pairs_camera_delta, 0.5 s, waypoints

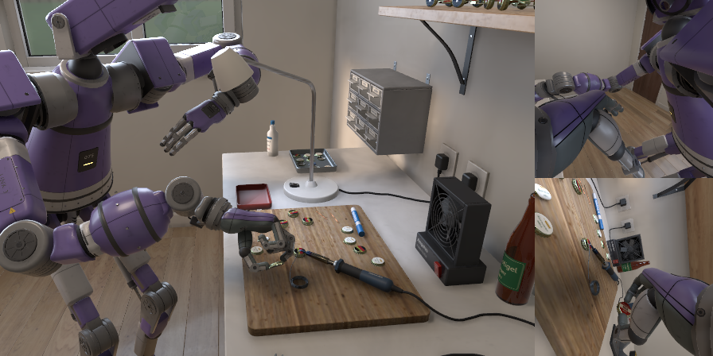R 20 168 796, 44 86 -25, 90 -39 21, 13, tips 17 27 107, 18 65 108, 6 44 67, -10 41 59. L -234 -100 1093, -65 64 41, 30 -28 91, 96, tips 15 12 123, 21 -106 124, 4 -106 125, -13 -107 122. Camera 1316, -1 -92 -40

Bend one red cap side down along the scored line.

R: position x=-8 y=+2 z=+17 rotation rx=-15.7 ry=-10.0 rz=-9.9 grip=-13 thumb thumb_x=-1 thumb_y=+3 thumb_z=-2 index index_x=+1 index_y=-5 index_z=-2 middle middle_x=+0 middle_y=+0 middle_z=+0 ring ring_x=+0 ring_y=+0 ring_z=+1 | L: position x=+0 y=+0 z=+0 rotation rx=-0.2 ry=+0.1 rz=+0.0
